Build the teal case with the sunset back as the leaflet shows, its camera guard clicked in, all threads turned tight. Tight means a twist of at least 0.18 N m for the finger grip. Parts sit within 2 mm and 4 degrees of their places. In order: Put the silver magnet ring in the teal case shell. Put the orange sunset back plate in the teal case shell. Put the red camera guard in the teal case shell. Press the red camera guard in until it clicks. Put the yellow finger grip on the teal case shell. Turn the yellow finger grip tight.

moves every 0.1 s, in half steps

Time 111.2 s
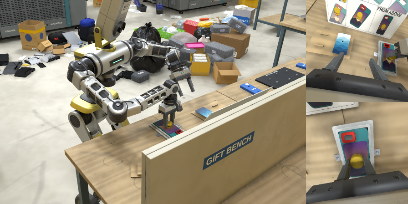C530 R526725578500600500420500440036e466682539 L552702620540577450422500438077e534681716

R500504500500606500500
R500504500500606500500e500498500
R500504502500606500500
R500504502500606500500
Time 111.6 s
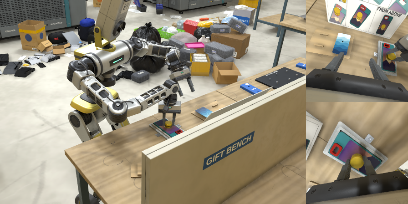C530 R526725578500600500401500514036e466682539 L552702620540577450422500438077e534680716

R500504500500606500500
R500504500500598500500
R500504500500562500500
hold
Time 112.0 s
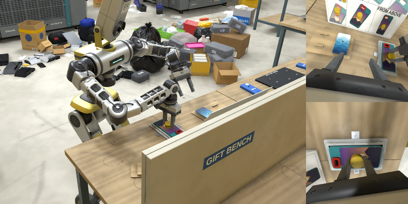C530 R526725578500600500424500565036e465685541 L552702620540577450422500438077e534680716

hold
hold
R500504500500500500510
R500504500500500500509
hold
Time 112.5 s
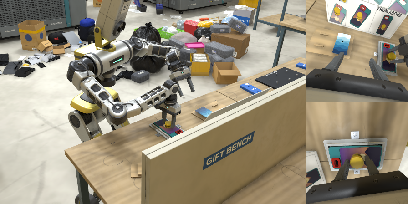C530 R526726578500600500424500565045e465686541 L553702620540577450422500438077e534680716

hold
R500500500500476500500
R500500500500432500500
R500500500500402500500
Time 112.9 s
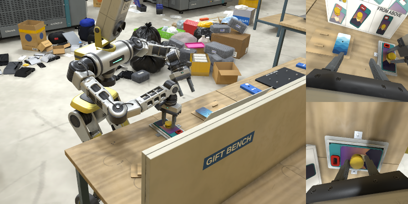C530 R526726578500600500411500546045e466684540 L553702620540577450422500438077e534680716

R500500500500394500500
R500498500500392500500
R500500500500392500500
R500500500500392500500
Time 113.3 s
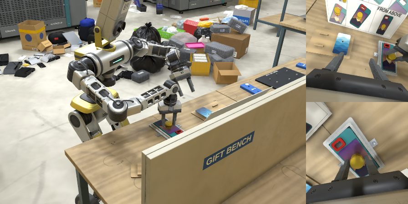C530 R526726578500600500405500467045e466680538 L553702620540577450422500438077e534680716

R500500500500392500500
R500500500500392500500
R500500500500392500500
R500500500500392500500
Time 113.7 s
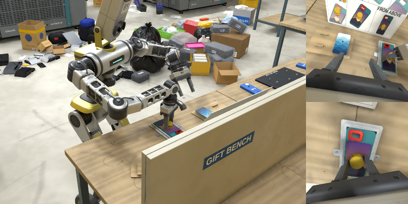C530 R526726578500600499459500409045e466677537 L553702620540577450422500438077e534680716

R500500500500392500500
R500500500500392500500
R500500500500392502500
R500500500500392502500
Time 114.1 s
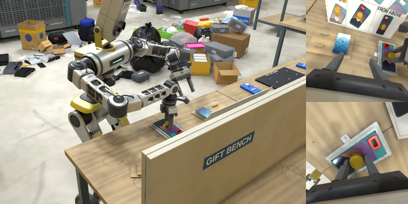C530 R525726578500600499538500408045e467673536 L553702620540577450422500438077e534680716

R500498500500392500500
R500500500502392500500
R500500500502392500500
R500500500500392500500
